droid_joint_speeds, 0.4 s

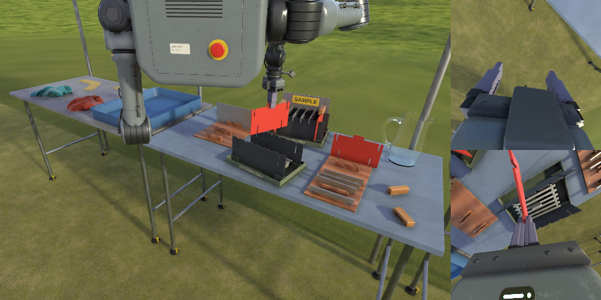R joints 92 39 -109 108 -72 -4 29, 440 -191 1172, 0 0 -100, -77 -64 0, 3. L joints -10 -3 27 112 10 -102 -37, 321 418 1042, 0 0 -100, 0 -100 0, 94. Torso joints 704. Base. Camera -778 -194 1592, 87 15 -48, 17 -98 0

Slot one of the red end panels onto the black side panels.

[0.02, -0.55, 0.01, -0.17, 0.04, 0.07, -0.23, 1.00, 0.00, 0.00, 0.00, 0.02, 0.00, -0.02, 0.00, 0.00, -0.007, 0.000, 0.000, 0.000]
